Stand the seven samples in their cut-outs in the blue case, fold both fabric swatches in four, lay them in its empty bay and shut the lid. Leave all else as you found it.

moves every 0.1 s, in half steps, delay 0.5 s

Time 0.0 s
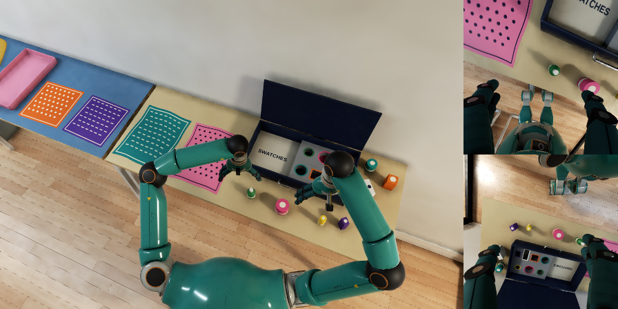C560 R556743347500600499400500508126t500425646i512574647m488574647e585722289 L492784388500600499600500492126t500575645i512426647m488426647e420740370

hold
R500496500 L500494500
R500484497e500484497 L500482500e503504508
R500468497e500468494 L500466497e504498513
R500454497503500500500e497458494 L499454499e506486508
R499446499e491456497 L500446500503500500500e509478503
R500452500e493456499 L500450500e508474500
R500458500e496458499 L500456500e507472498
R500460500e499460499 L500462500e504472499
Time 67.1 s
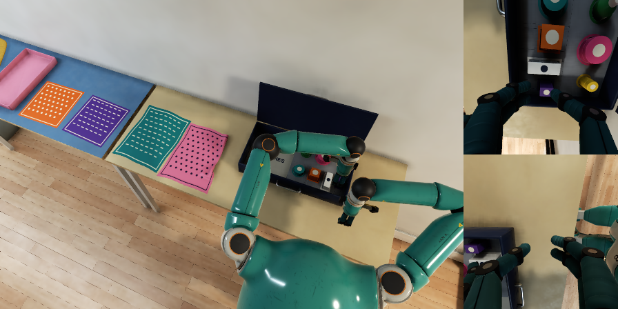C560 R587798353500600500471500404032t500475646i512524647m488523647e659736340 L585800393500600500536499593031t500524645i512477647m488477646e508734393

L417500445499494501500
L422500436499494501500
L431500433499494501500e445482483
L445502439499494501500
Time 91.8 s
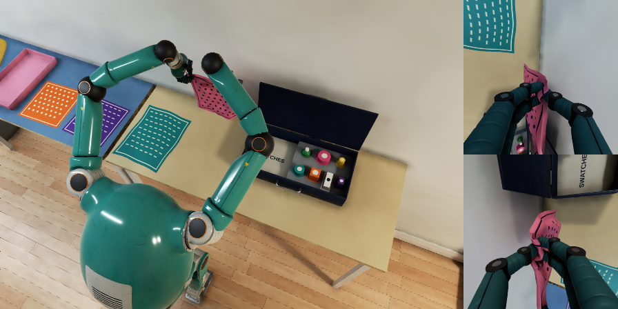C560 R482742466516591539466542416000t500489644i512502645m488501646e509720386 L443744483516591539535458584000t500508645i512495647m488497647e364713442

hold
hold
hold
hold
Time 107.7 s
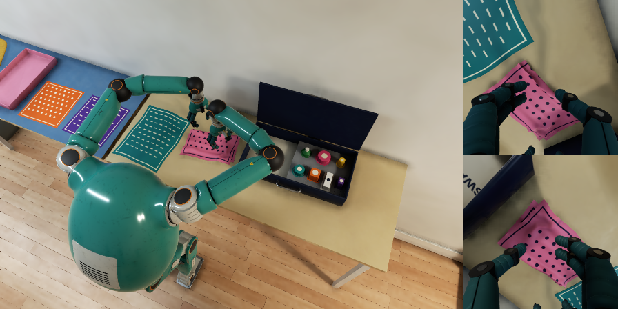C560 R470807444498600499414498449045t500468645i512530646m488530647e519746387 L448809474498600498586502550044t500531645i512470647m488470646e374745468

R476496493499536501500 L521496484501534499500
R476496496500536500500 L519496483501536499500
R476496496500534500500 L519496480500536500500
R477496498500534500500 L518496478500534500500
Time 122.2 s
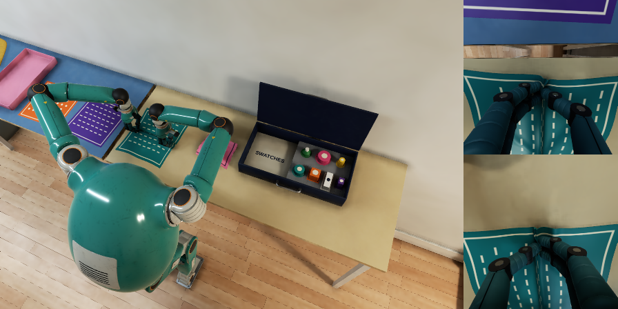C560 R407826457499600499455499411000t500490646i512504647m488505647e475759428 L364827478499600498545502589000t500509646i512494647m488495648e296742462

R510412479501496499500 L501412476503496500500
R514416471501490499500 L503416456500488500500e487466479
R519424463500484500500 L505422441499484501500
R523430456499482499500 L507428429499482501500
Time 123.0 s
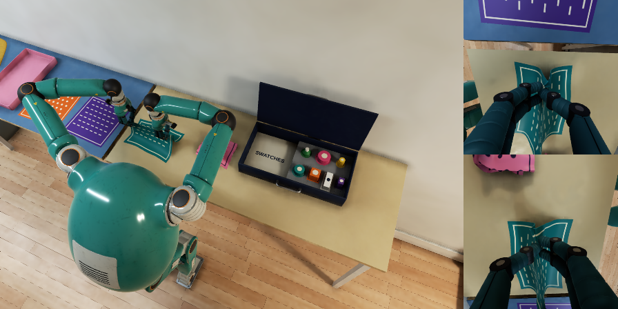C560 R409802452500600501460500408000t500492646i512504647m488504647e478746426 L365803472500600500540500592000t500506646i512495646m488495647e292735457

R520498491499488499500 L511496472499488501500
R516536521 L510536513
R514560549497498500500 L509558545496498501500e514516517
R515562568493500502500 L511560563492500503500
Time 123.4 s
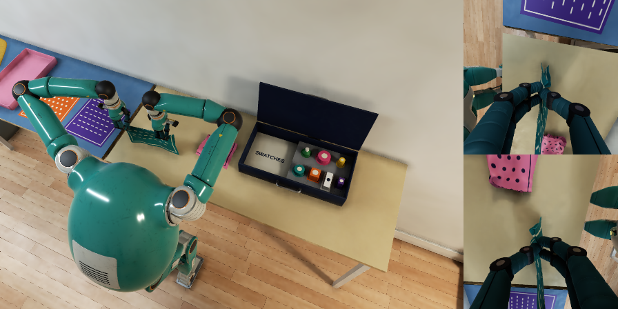C560 R414786440500600500474500403000t500492646i512504647m488504647e485736420 L368788454500600500526500596000t500506646i512495646m488495647e292728454

R518556576490500502500 L513554573490500502500
R518552579490500502500 L513552579490500502500
R517554580487500502500 L514552580489500503500
R517556580486500503500 L513552579485500505500
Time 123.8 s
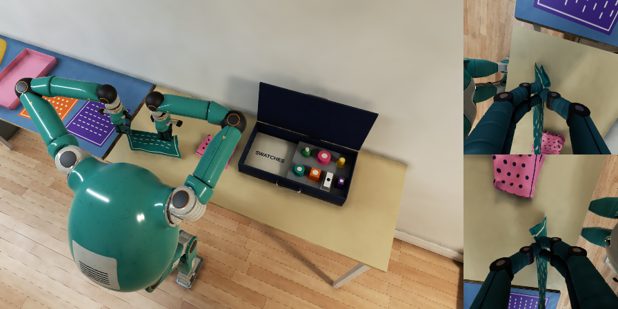C560 R417790441500600500479500402000t500492646i512504647m488504647e488737419 L370791453500600499521501598000t500506646i512495646m488495647e295728456

R518556579486500503500 L513554576485500505500
R518556573484500502500 L513554573486500503500e546530530
R515554565487502502500 L510552565486500503500e547524526
R514548555490502502500 L508546555489500503500e540526522
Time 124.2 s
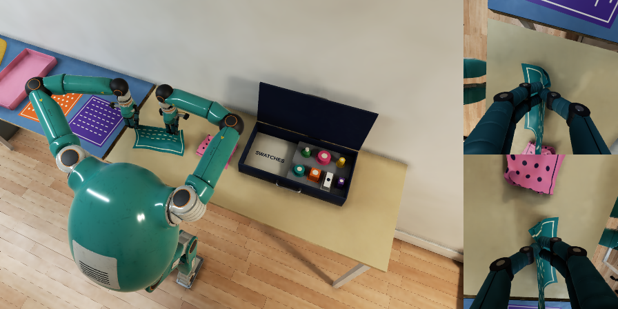C560 R420803459498599490480490403000t500492646i512504647m488504647e484749424 L374804470498600490521510597000t500506646i512495646m488495647e302734463

R512544548492500500500 L508542547492500503500
R511538544494500500500 L506536542493500502500
R509534531494500500500t500519490i500487493m500486493 L502532530496498501500t500481489i500513493m500515492
R506520514t500506495i500499497m500499497 L500518514t500495495i500501497m500502496
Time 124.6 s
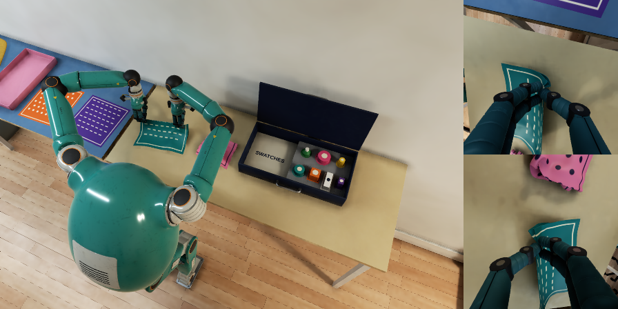C560 R423812473495598480480479404000t500492646i512504647m488504647e476755428 L377814484496598480521521596000t500506646i512495646m488495647e310739469

R503510503t500490499i500513499m500514499 L499508504t500512499i500487500m500487499
Rt500484500i500518500m500519500 Lt500517500i500483500m500482500
Rt500482501i500519501m500520501 Lt500520501i500481501m500481501
Rt500489501i500511501m500512501 Lt500511501i500489501m500489501
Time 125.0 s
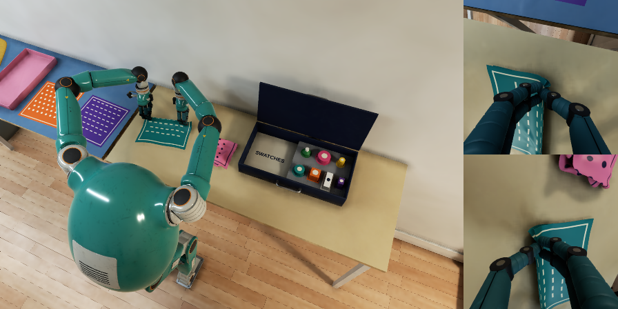C560 R425821483493596473480472406000t500492646i512504647m488504647e463761431 L379823493494596473521528594000t500506646i512495646m488495647e319746473

R500490500507504498500i500505500 L500486500504504499500t500505500m500495500
R500468500518510495500t500493500i500508500m500507500 L500464497515512495500t500507500i500493500m500492500
R500452497527516492500i500507500 L501450493527516492500m500493500
R498448490528518491500 L498450490530518492500
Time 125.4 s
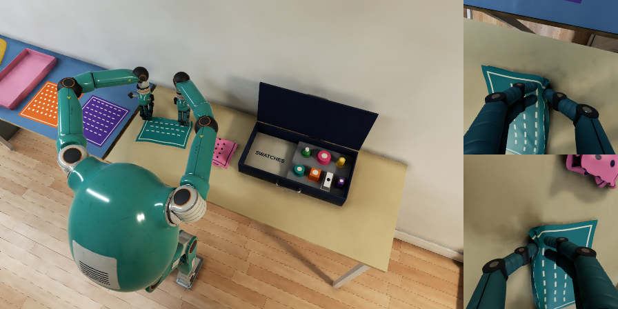C560 R426823484494596472480472406023t500479645i512519646m488519646e460762432 L379825494494596473520528594023t500521645i512481646m488481646e320747474

R494456483524520492500 L500458492524520492500i500497500
R491470478517522497500 L504472499517522494500
R488482475508526500500 L507482507508526497500
R485490472503532500500 L512490514503530500500
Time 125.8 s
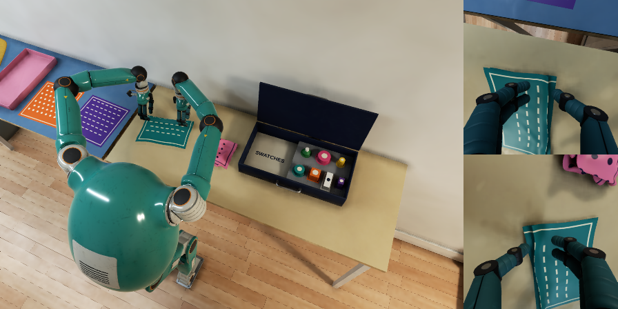C560 R426819484495598482475481405037t500472646i512526647m488526647e465760431 L379820494495598481526520595037t500528645i512474647m488474647e318745473

R480492469500534500500 L517492517500534500500e521496507
R475494471499534501500 L522494515500536500500
R475494474499536501500 L521492512500536500500
R475492474500536500500 L521494510500534500500
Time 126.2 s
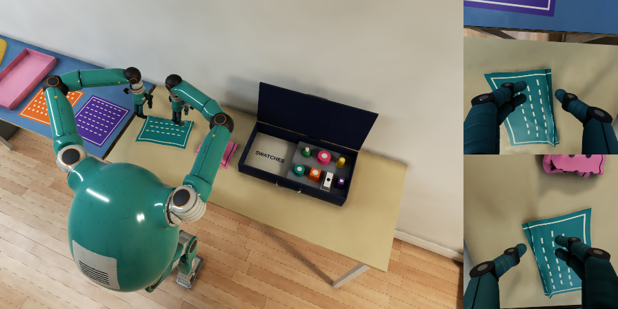C560 R424810479499600498457498410044t500469645i512530647m488530647e477752427 L379812494499600498544502590045t500531645i512470647m488470647e311739469

R474494475500536500500 L523496508500534500500
R473496476499536501500 L523494505500536500500
R471496478499534501500 L523494502500536500500
R471494481500534500500 L524496498500534500500
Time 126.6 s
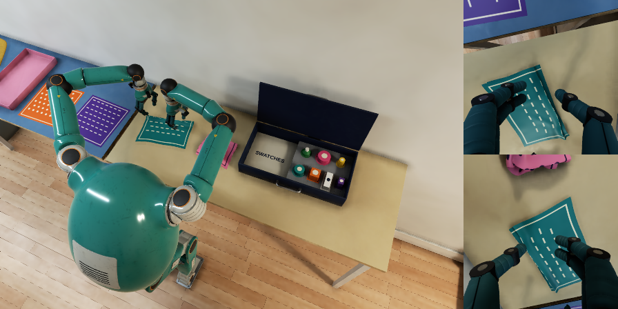C560 R420809474498600499437498422044t500469645i512530647m488530647e478751427 L383810497498600498563502577045t500532645i512470647m488470647e315739470

R473494482500536500500e486486503 L524496495500534500500
R471496484499536501500e482484505 L524494495500536500500
R471496486499534501500e482488505 L524496492500536500500
R473498488500534500500e480496506 L522496488500534500500
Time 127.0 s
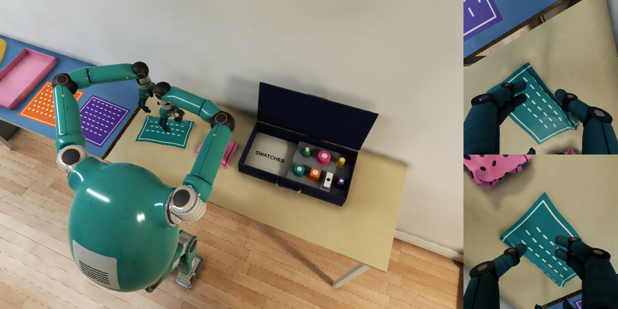C560 R414807469498600499419498442044t500469645i512530647m488530647e477749427 L388809498498600498582503558045t500532645i512470647m488470647e319739472

R473496491500536500500e482494505 L522494488501534499500
R474496492500536500500 L522496485501536499500
R476496493500534500500 L522496483500536500500
R476494496500534500500 L521496481500534500500
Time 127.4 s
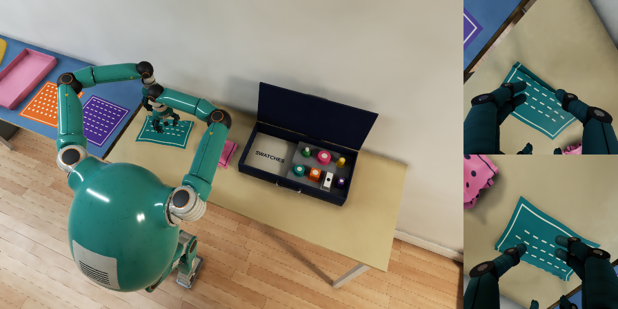C560 R407806464498600499405498469044t500469645i512530647m488530647e473746428 L394808497498600499595503531045t500532645i512470647m488470647e325740473

R477494498500536500500 L518496481500534500500
R476496499500536500500 L515496478500536500500e511494500
R483498500499526501500 L512496481500528500500
R494498500500512500500
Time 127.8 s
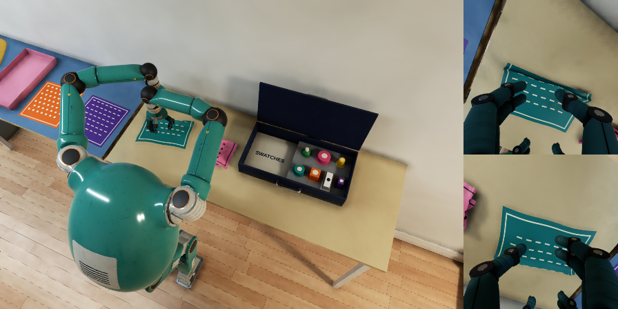C560 R402806463498600500400498492044t500469645i512530647m488530647e470745429 L398807494498600500600502508045t500532645i512470647m488470647e327740474

hold
hold
hold
L500500500
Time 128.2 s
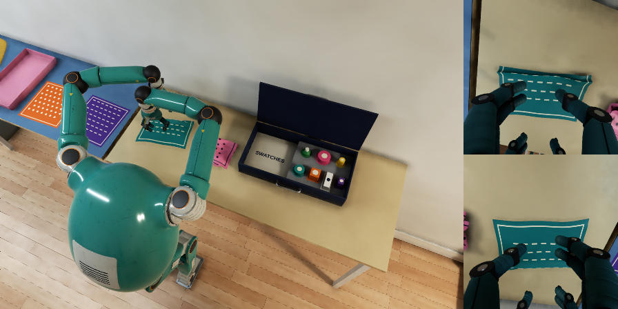C560 R397805462499600500402499518044t500469645i512530647m488530647e465744430 L402806490498600500598502481045t500532645i512470647m488470647e330739474

R499514499 L501514499
R500536497499502501500e501510501 L504536496500502500500
R501556496e499492499 L504556496
R503564494500502500500e489474497 L504564496500504500500
R501558496e487472496 L503560494
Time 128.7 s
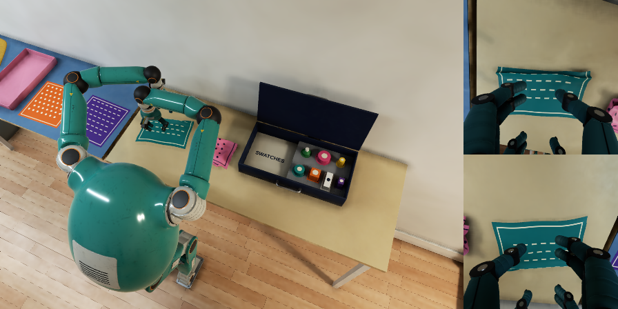C560 R397804462499600500402499521044t500469645i512530647m488530647e464743430 L402806489498600500598502479045t500532645i512470647m488470647e330739474

R501546499501502501500e489490500 L503546497
R501536499e493500502 L501536499
R501532499e493502502 L501532499
R500524500t500505500i500495500m500495500 L500526500t500495500i500505500m500505500
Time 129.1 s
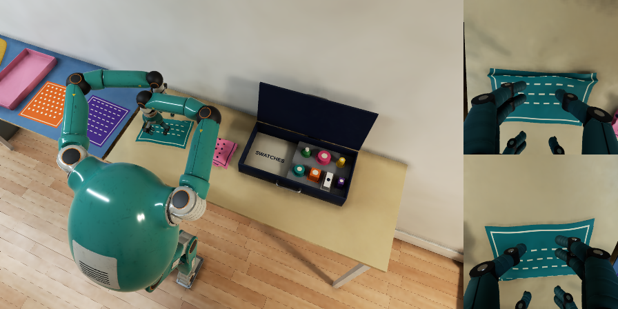C560 R397813462498600499402498522044t500469645i512530647m488530647e464743430 L403815489498600500598502478045t500532645i512470647m488470647e331742475

R500516500 L500516500
R500508500t500505500i500495500m500495500 L500508500i500505500m500505500
R500504500t500505500i500495500m500495500 Lt500495500i500505500m500505500
Rt500505500i500495500m500495500 Li500505500m500505500
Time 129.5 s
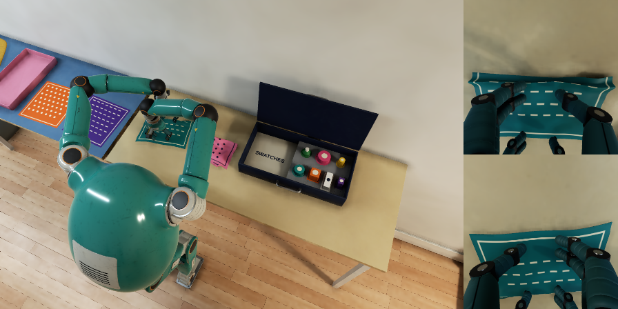C560 R397824461498600500403498523044t500469645i512530647m488530647e461740430 L403825488498600500597502477045t500532645i512470647m488470647e333748476

Rt500505500i500495500m500495500 Lt500495500i500505500m500505500
Rt500505500i500495500m500495500 Lt500496500i500505500m500505500
Rt500504500i500495500m500495500 Lt500496500i500505500m500505500
Rt500504500i500495500m500495500 Lt500496500i500505500m500505500
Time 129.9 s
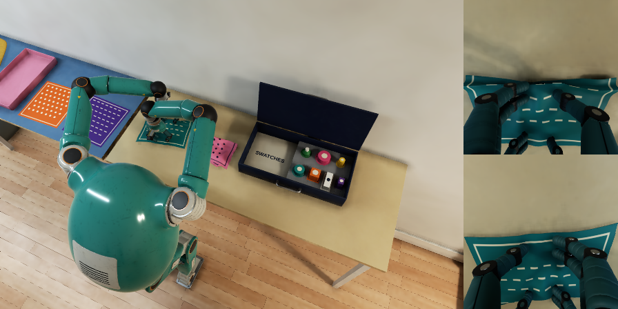C560 R397826461498600500403498523036t500473645i512526647m488525647e461741430 L404827488498600500597502477036t500527645i512474646m488474647e333749476

Rt500504500i500495500m500495500 Lt500496500i500504500m500505500
Rt500504500i500495500m500495500 Lt500496500i500504500m500505500
Rt500504500i500496500m500495500 Lt500496500i500504500m500505500
Rt500504500i500496500m500495500 Lt500496500i500504500m500505500
